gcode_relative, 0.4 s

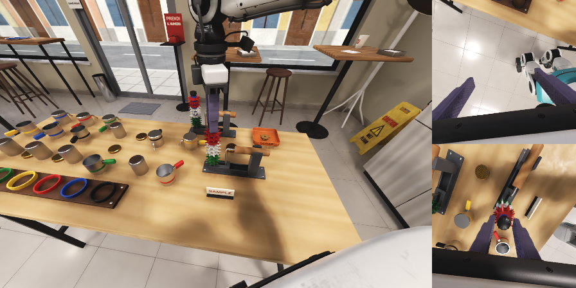R 492 -132 1063, 0 0 -100, -99 13 0, 37. L 255 360 1240, 0 0 -100, 0 -100 0, 128. Base. Head -19 42. Camera 149 -27 1309, 70 -24 -67, -32 -95 0

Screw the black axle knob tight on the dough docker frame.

T1 G91 G1 X-0.5 Y0.2 Z-0.1 A-0.2 B-0.2 C34.8 S37.2
